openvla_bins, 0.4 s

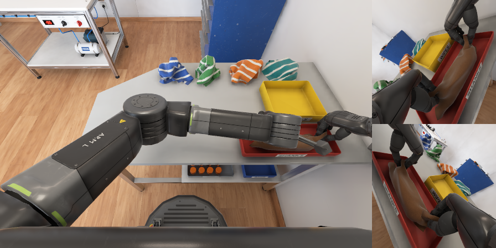R 469 40 575, 0 51 86, -48 -75 45, 0, tips 15 34 125, 22 49 125, 2 49 126, -13 47 122, -28 49 109. L 275 40 575, 0 51 86, -48 75 -45, 0, tips 13 -37 124, 22 -49 125, 3 -46 125, -12 -47 121, -28 -88 110. Base. Head 0 55. Camera 554, 0 -53 -85

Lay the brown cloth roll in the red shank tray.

128 137 132 124 129 128 0 128 128 128 128 128 128 128 128 128 128 128 128 128 128 128 128 137 132 125 128 128 0 128 128 128 128 128 128 128 128 128 128 128 128 128 128 128 128 128 128 128 128
